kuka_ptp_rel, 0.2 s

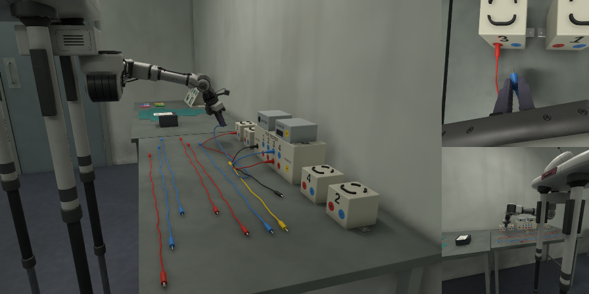R joints -88 98 101 102 -81 -55 -34, 733 335 919, 42 11 -90, 25 -97 0, 11. Torso joints 671. Base. Camera 349 -1072 1239, 25 93 -29, 97 -26 -1

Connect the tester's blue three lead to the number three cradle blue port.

PTP_REL {A1 1.39, A2 -2.57, A3 0.62, A4 -5.33, A5 -3.79, A6 1.69, A7 12.53}
GRIP(0.2)
SET_torso({t1 -1.6})
